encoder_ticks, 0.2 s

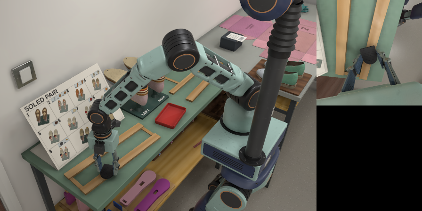R joints -66 45 -24 99 26 41 96, 374 383 35, 1 0 -100, -92 -39 0, 52. Torso joints 410. Base. Camera -278 934 1006, 47 -63 -62, -80 -60 0
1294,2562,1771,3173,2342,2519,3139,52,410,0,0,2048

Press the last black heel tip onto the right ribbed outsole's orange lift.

1294,2534,1761,3181,2329,2537,3134,42,410,0,0,2048
